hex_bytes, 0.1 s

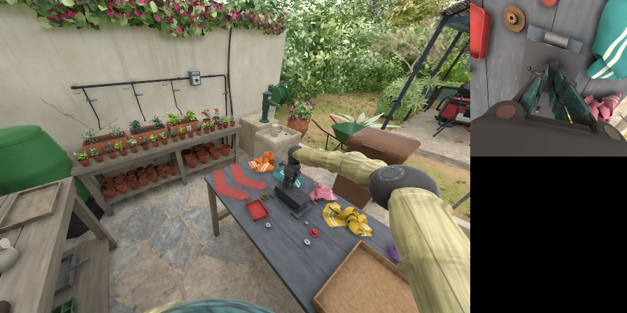R 329 687 706, 0 100 0, 83 0 56, 14. Base. Camera 811, 0 56 83, 100 0 0

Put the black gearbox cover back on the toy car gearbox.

805803821800800800EDE800800800
